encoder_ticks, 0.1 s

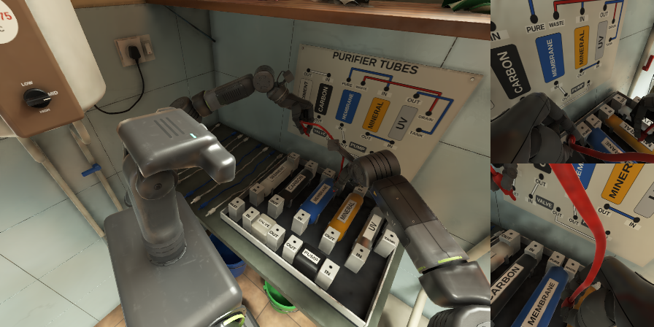R joints 112 32 -88 94 -93 63 -123, 543 -16 1070, -9 30 -95, 96 28 0, 7, tips 15 33 124, 24 54 126, 6 56 125, -10 43 56, -22 41 51. L joints 116 49 -82 86 105 -66 45, 562 158 1172, -7 -55 -83, -99 13 -1, 0, tips 1 -41 121, 18 -51 124, 7 -45 63, -10 -43 55, -22 -42 50. Torso joints 237. Base. Camera 28 -249 1569, 43 63 -65, 82 -57 0
3322,2408,1045,3120,986,2761,647,7,15,33,124,24,54,126,6,56,125,-10,43,56,-22,41,51,3369,2600,1116,3024,3247,1301,2556,0,1,-41,121,18,-51,124,7,-45,63,-10,-43,55,-22,-42,50,237,0,0,2048

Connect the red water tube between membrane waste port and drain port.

3307,2445,1048,3049,1009,2761,561,0,18,49,119,22,45,123,6,49,122,-10,44,55,-22,41,51,3342,2523,1076,2987,3189,1370,2604,0,18,-68,109,23,-24,108,7,-45,62,-10,-44,55,-22,-43,50,237,0,0,2048
